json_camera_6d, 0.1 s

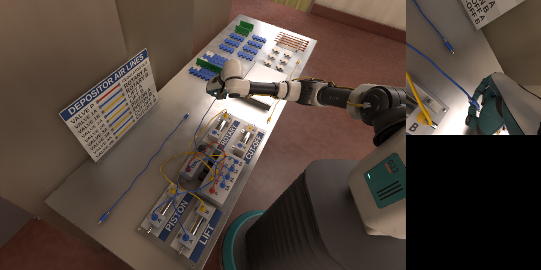R 74 -176 1048, 30 39 87, -86 -27 42, 3, tips 17 34 106, 18 58 108, 7 45 63, -10 41 57, -22 41 52. Base. Camera 1688, 7 -58 -81
{"arm": {"position": [0.074, -0.176, 1.048], "rotation": [-0.402, 0.878, -0.259, -0.865, -0.270, 0.424], "gripper": 0.003, "thumb": [0.017, 0.034, 0.106], "index": [0.018, 0.058, 0.108], "middle": [0.007, 0.045, 0.063], "ring": [-0.010, 0.041, 0.057], "little": [-0.022, 0.041, 0.052]}, "base": [0.000, 0.000, 0.000]}

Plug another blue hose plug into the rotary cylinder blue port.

{"arm": {"position": [0.075, -0.191, 0.999], "rotation": [-0.344, 0.805, -0.484, -0.853, -0.052, 0.519], "gripper": 0.000, "thumb": [0.018, 0.040, 0.103], "index": [0.020, 0.051, 0.104], "middle": [0.007, 0.045, 0.063], "ring": [-0.010, 0.043, 0.056], "little": [-0.021, 0.041, 0.052]}, "base": [0.000, 0.000, 0.000]}
